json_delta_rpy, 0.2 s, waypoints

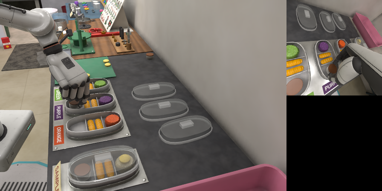R 412 75 50, -17 11 -98, 83 -52 -20, 22, tips 20 37 177, 21 97 178, 9 64 91, -14 60 82, -31 59 74. Base. Camera 666 -704 563, 1 84 -54, 100 -1 1

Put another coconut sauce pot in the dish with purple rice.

{"arm": {"position": {"x": 0.2, "y": 0.5, "z": -4.4}, "rotation": {"roll": 0.1, "pitch": -0.2, "yaw": -0.1}, "grip": 0.05, "thumb": {"thumb_x": 0.0, "thumb_y": 4.0, "thumb_z": -1.0}, "index": {"index_x": 1.0, "index_y": -4.0, "index_z": -1.0}, "middle": {"middle_x": 0.0, "middle_y": -0.8, "middle_z": 0.6}, "ring": {"ring_x": -0.2, "ring_y": 0.3, "ring_z": -0.2}, "little": {"little_x": 0.5, "little_y": 0.0, "little_z": -0.1}}, "base": {"forward": -0.1, "left": 0.1, "turn_left": 0.0}}
